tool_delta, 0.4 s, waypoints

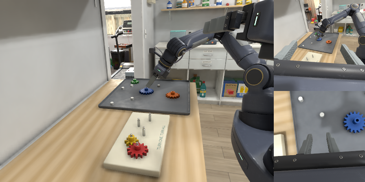R 53 311 890, -54 82 19, 34 0 94, 35. L 188 33 361, -16 13 98, 97 20 13, 110. Camera 424, -1 36 93, 100 4 0

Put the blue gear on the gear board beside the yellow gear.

R512619526485500523500 L501500500500500500500
